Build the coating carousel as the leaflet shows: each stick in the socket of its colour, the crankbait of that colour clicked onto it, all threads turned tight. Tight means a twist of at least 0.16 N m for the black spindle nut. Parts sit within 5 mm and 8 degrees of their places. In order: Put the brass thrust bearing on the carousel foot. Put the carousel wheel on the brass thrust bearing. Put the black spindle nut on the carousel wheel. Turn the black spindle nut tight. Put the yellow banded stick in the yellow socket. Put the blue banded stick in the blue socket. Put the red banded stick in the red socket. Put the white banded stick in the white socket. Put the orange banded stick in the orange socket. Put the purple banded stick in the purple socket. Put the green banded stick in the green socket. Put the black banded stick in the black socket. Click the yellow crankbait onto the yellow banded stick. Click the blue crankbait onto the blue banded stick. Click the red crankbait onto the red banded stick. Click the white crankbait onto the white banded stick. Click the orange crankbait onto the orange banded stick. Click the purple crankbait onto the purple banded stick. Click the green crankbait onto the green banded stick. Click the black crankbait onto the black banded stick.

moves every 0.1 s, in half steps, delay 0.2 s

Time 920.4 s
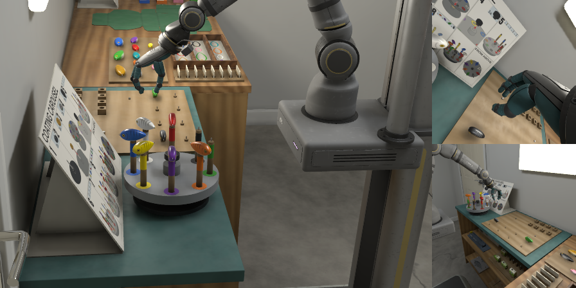C525 R462653655501600499400501496024t512521604i520558605m506557605e555566661

R486536652
R488534653502494502500
R490534653
R492534651502494502500
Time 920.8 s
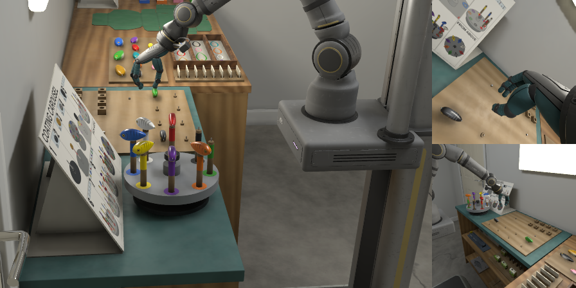C525 R460658675501600499400501493024t512521604i520558605m506557605e551570672

R494536652
R496536652500496500500
R498536653500496500500
R500536653500494500500
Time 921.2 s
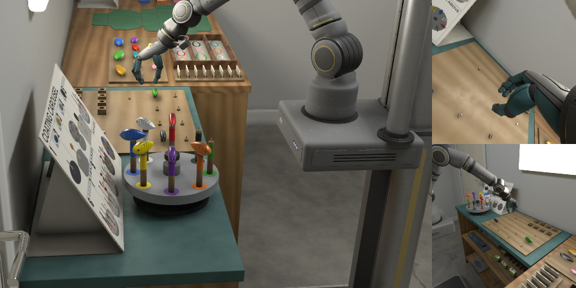C525 R458664701500600499401500490024t512521604i520558605m506557605e549579689

R502536651
R504536650502494500500
R506536642
R506542622502496500500
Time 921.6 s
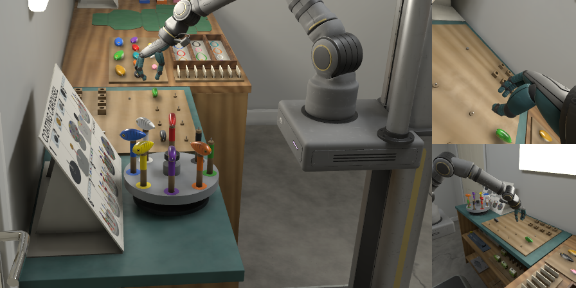C525 R458669724501600499401500487024t512521604i520558605m506557605e547591700

R505546595
R504550560
R502550531
R500538512
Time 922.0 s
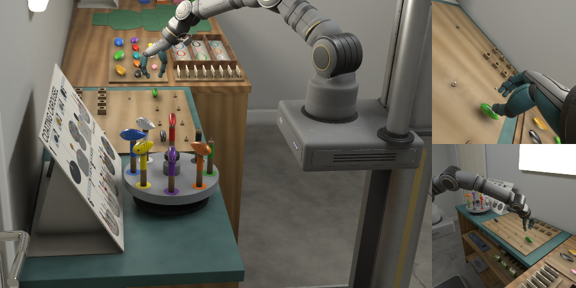C525 R459676742501600500401501485024t512521604i520558605m506557605e544605706

hold
hold
hold
hold
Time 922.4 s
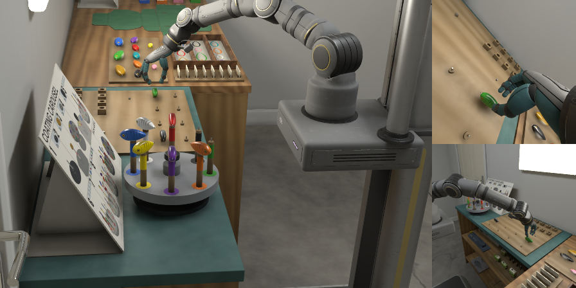C525 R459681745500600500401500485024t512521604i520558605m506557605e543609707

hold
hold
hold
R501498496
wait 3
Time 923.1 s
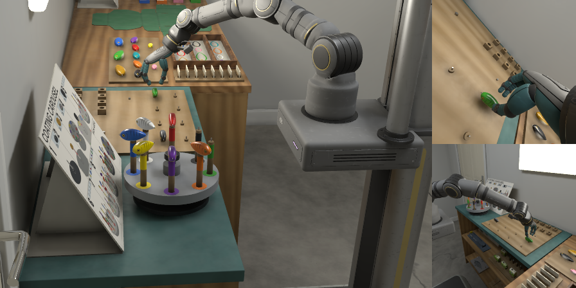C525 R459681745500600500401500485024t512521604i520558605m506557605e543609707

hold
R498508498500498502500
R496514497
R496522497
R498526500
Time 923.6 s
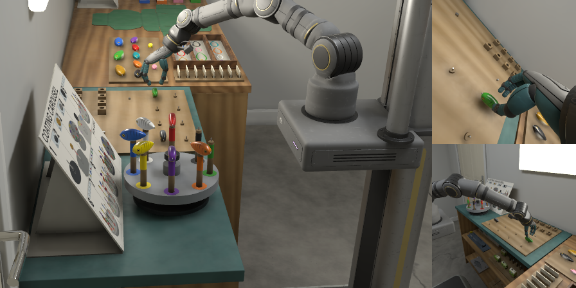C525 R459682744500600500401500485024t512521604i520558605m506557605e543608707

R498526500
R500524500
R500518500
hold
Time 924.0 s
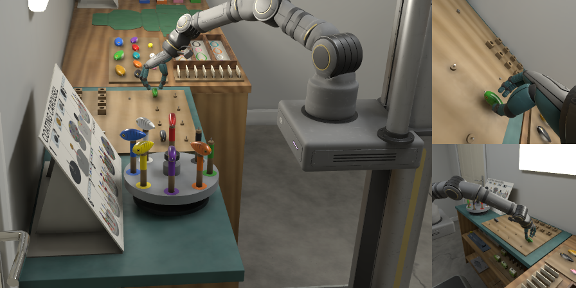C525 R459686744499600500401499484024t512521604i520558605m506557605e543611708

hold
Rt500503500i500499500m500499500
Rt500505500i500497500m500496500
hold
Rt500504500i500496500m500496500
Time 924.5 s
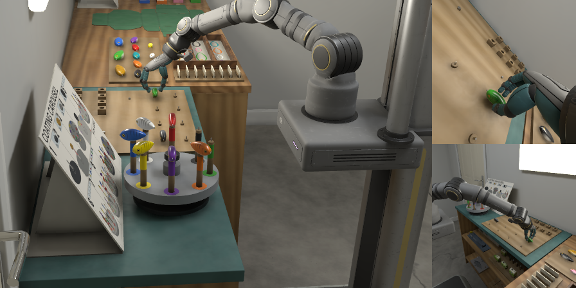C525 R459687744499600500401499484024t512521604i520558605m506557605e543612708

Rt500503500i500496500m500496500
Rt500503500
Rt500502500i500496500m500496500
Rt500499500i500501500m500496500
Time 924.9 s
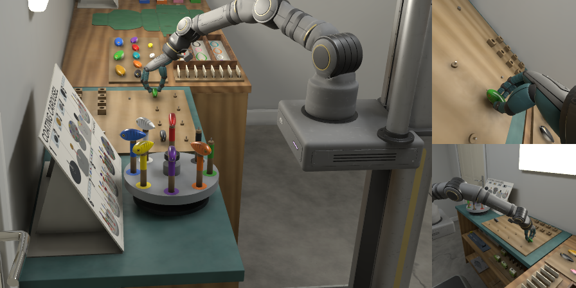C525 R459687744499600500401499484014t513526604i520553605m506552605e543612708

Rt500501500i499500500m500501500
Rt501506499i499499500m499500500
Rt501507498
Rt500505499
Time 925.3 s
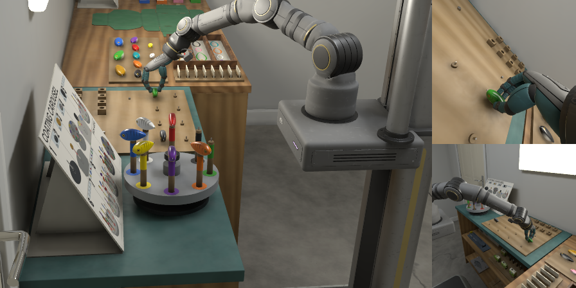C525 R459687744499600500401499484014t513525605i520553605m506551605e543612708

Ri500497499m500498499
R498500498m500497499
hold
hold
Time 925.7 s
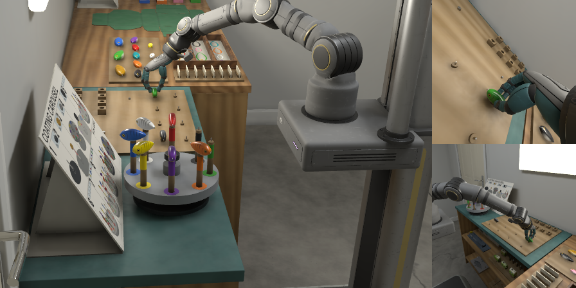C525 R459687744499600500401499484012t513527604i520553605m505551605e543612708

hold
R500490500
R500480498
R501460496
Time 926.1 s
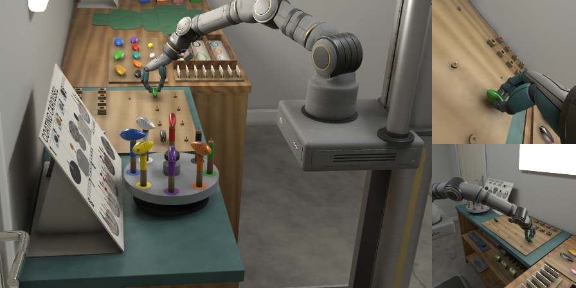C525 R459687744499600500401499484012t512527605i520552605m505550605e543612708

R500442488500498500500
R501438464500490500500
R504444438500484500500
R509450404500474500500
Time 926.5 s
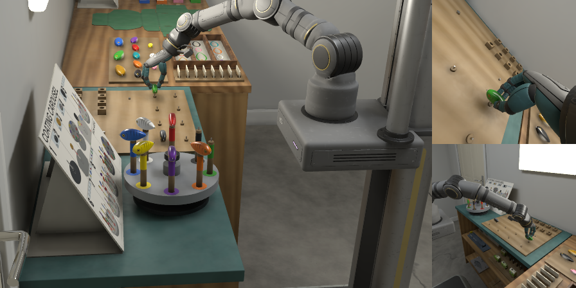C525 R459682743499600500401499484012t512527605i520552605m505550605e544607707

R512454380500468500500
R515456364500464498500t501505498
R517458355500462498500
R521458353498460498500e528438473
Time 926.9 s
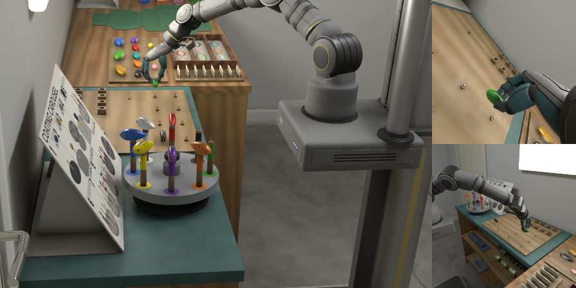C525 R460674729499600500404499471012t512527605i520552605m505550605e548595704

R523458354498460500500
R527458355498460500500
R528458353498460500500
R530458353500460500500
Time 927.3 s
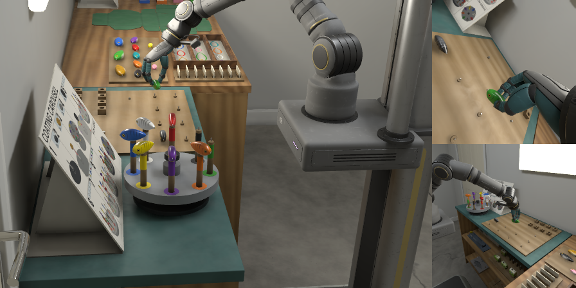C525 R462668710500600500411500455012t513527604i520552605m505550605e551588701

R532458353500460500500
R533458356498460498500
R537458357498460498500t500504499
R539458357498460498500
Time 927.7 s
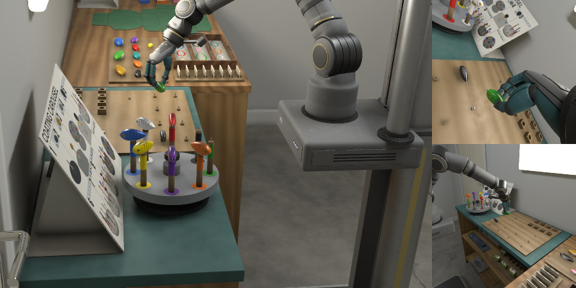C525 R467662688499600500422499437012t513527604i520553605m505550605e554580695

R541458357500460500500
R543458360500460500500
R545458360500460500500
R547458360498460500500
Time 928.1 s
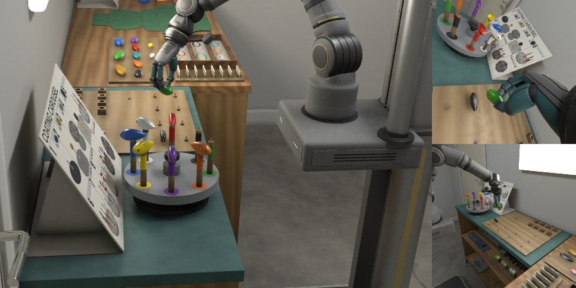C525 R472655666500600500437500422012t513527604i520552605m505550605e557574688

R550458361498460500500
R552458362498460498500
R554460364498460498500
R556462364500460498500
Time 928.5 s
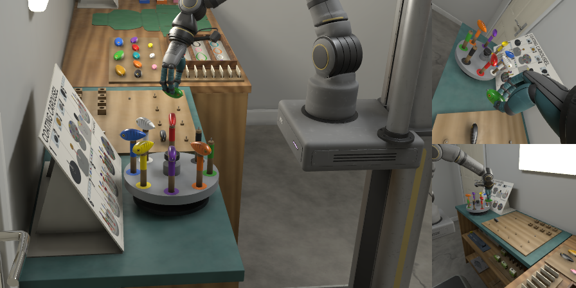C525 R480648642499600500457499410012t513527604i520552605m505550605e559568680

R558468363498460500500
R562482364500460500500
R564496364498460500500
R566506366500460500500
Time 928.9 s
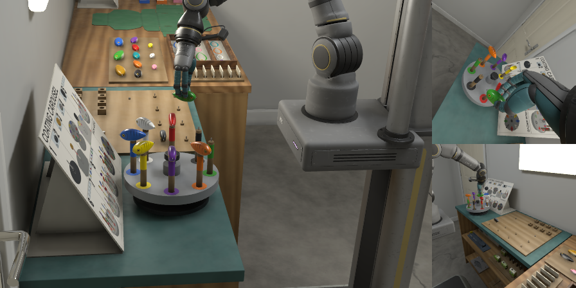C525 R489643621500600500477500403012t513527604i520552605m505550605e559566674

R564512374498462500500
R554520395498468500500
R543530421498476500500
R526540450
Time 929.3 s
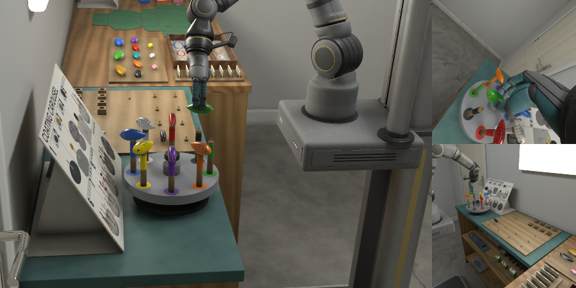C525 R498643603500600500495500400012t513527604i520552605m505550605e556567670

R515544475500492500500
R506534489
hold
hold
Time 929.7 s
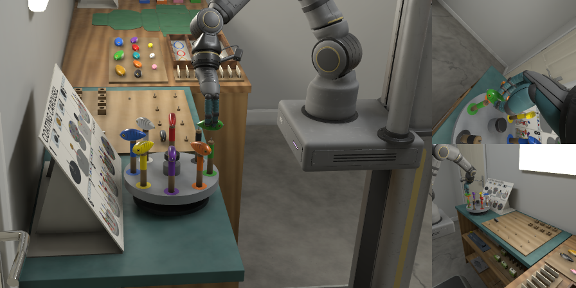C525 R503649593500600500505500400012t513527604i520552605m505550605e549570668

hold
hold
hold
hold
hold
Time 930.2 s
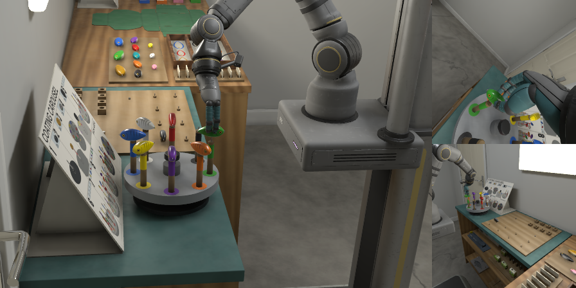C525 R503651592500600500506500400012t513527604i520552605m505550605e549570668

R497500504
hold
hold
R500498502
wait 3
R502502502494500499500
R503504505484498499500
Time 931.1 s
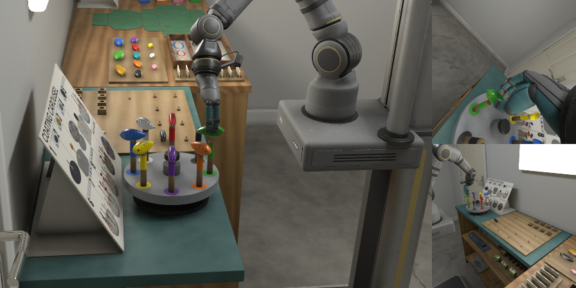C525 R503651593500600500506500400012t513527604i520552605m505550605e549570668

R503506507482498498500
R503506507484498499500
R501508504
R502510500
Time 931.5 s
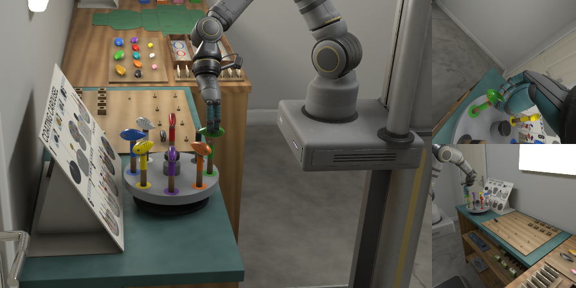C525 R504652593501600493507493400012t513527604i520552605m505550605e548571671

R500510500
R500510502
R500508502
R500506502
